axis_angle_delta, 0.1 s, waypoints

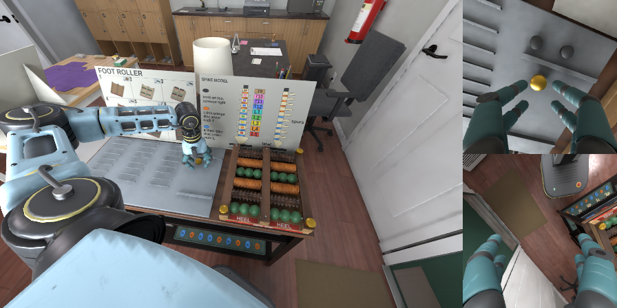R 316 -301 263, 0 0 -100, 16 99 0, 112, tips 19 -66 131, 19 66 131, -19 66 131, -19 -66 131. L 385 373 35, 0 0 -100, 68 -73 0, 36, tips 18 26 132, 19 -26 131, -19 -26 131, -19 26 131. Base. Head 33 49. Camera 118 43 548, 55 36 -75, 55 -84 0

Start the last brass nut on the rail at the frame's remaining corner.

right position: 0.0 -0.1 0.0; rotation: -0.17 0.10 0.98 0.5
left position: -0.1 0.0 -0.9; rotation: 0.29 -0.44 -0.85 0.5; gripper: 3.6; thumb: 0.0 0.0 0.0; index: 0.0 0.0 0.0; middle: 0.0 0.0 0.0; ring: 0.0 0.0 0.0
base: 0.0 0.1 0.0
head: -0.2 0.0
